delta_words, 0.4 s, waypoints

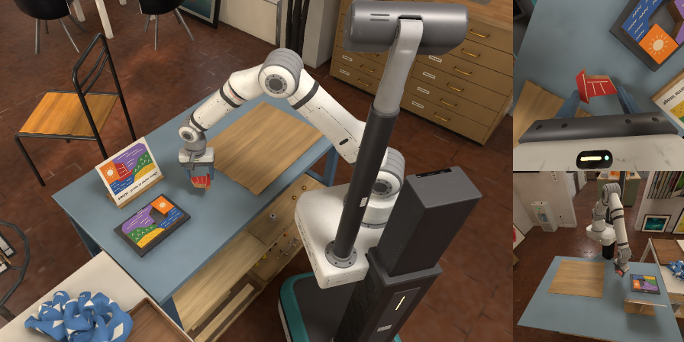R -198 1039 920, 0 100 0, -100 0 -1, 70. Base. Camera 1138, 0 74 67, 100 0 0

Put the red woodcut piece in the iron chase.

R left 83 down 9 near 66 cw 26 close 10 B500500500
